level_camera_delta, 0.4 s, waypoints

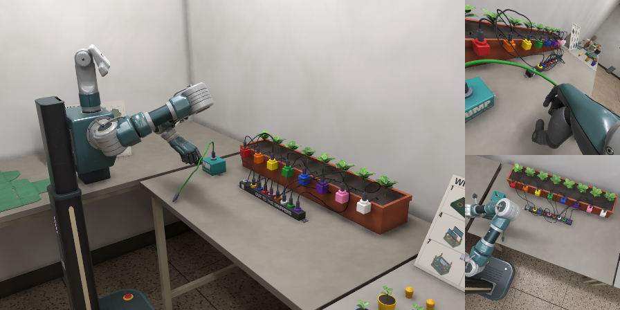R -199 736 1854, 16 98 14, 82 -6 -57, 17, tips 17 24 106, 17 69 108, 7 43 74, -10 41 66, -21 40 59. Base. Camera 836, -1 35 94, 100 4 0

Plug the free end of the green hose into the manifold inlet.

R462512420452482530501t500500499i500500500m500500500r500500500l501499501 B500500500
